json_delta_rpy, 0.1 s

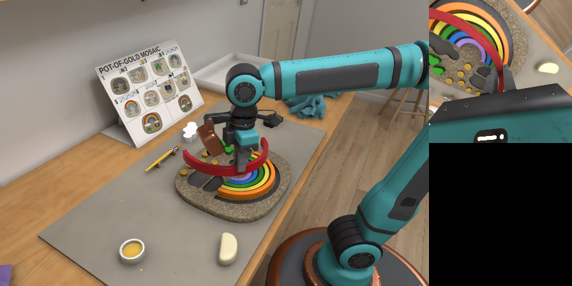R 315 299 130, -6 2 -100, -91 40 6, 13. Camera -124 783 645, 61 -55 -57, -65 -76 2

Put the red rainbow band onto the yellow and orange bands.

{"arm": {"position": {"x": -4.3, "y": -8.3, "z": -0.3}, "rotation": {"roll": 0.1, "pitch": 0.2, "yaw": 3.3}, "grip": 0.00}}
